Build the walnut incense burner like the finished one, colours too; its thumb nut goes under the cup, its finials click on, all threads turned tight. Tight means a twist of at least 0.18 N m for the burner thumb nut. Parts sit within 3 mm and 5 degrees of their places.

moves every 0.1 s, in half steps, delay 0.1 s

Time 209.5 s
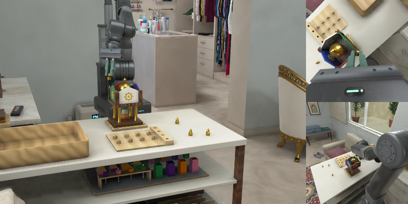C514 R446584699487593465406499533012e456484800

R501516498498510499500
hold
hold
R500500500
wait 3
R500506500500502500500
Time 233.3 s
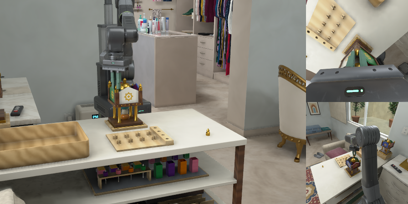C514 R457592672500600499409500541012e462493756

hold
R500514504
R500504504
R500502504
hold
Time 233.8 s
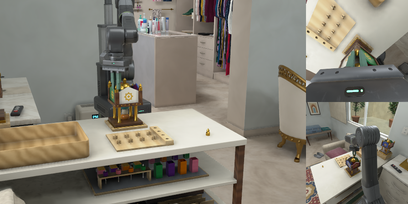C514 R457592672500600499409500541012e462494756

hold
R500498504
R501496503
R501494503
hold
hold
R500494504500500500514
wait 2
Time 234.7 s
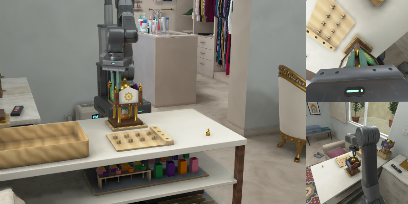C514 R457592672500600500409500541012e462494756

hold
R499496502
R500500500
hold
hold
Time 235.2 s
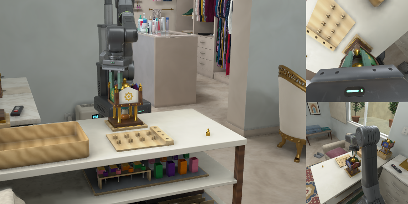C514 R456592672500600500409500541026e462494756

R501478503
R503458502500500500504
R522454498
R545464493
R580488485
R606512480
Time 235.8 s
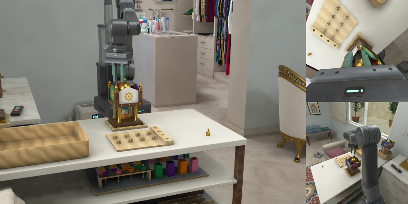C514 R461583671500600500409500541026e464493758

R621532477
R623542478
R621548477
R620552479
R619554478
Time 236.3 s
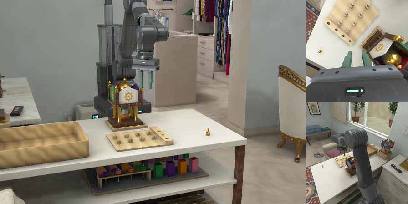C514 R493592664499600500409499541030e477499749

R619556478
R617558477
R616560478
R614560477
R614562477
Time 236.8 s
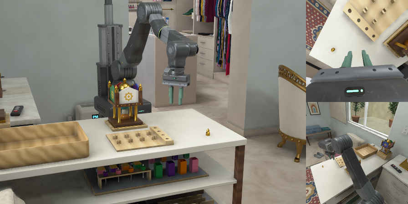C514 R525608658499600500409499541030e495513738

R609562479
R599558480
R575548485
R552536490
R529522493
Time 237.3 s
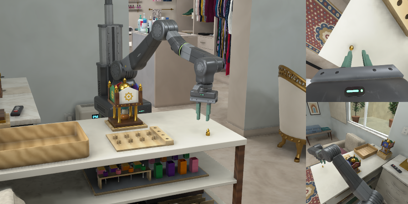C514 R553624652499600500409499541030e513532729

R514512496
R503504499
hold
hold
hold
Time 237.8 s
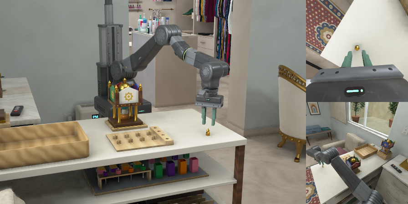C514 R558628652500600500409500541030e516537728

hold
hold
R496498500
hold
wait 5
R499518502500502500500
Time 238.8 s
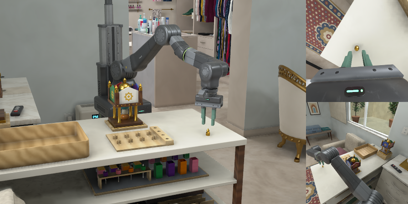C514 R557628651500600500409500541030e516537728

R500536500
R500538500
R499526502
R498514503
hold
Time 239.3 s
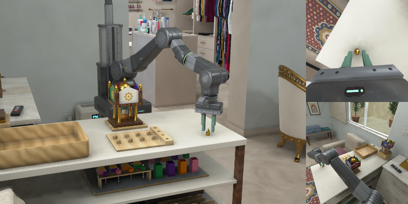C514 R557636651500600500409500542030e517540727

hold
R497498501500500500470
hold
hold
hold
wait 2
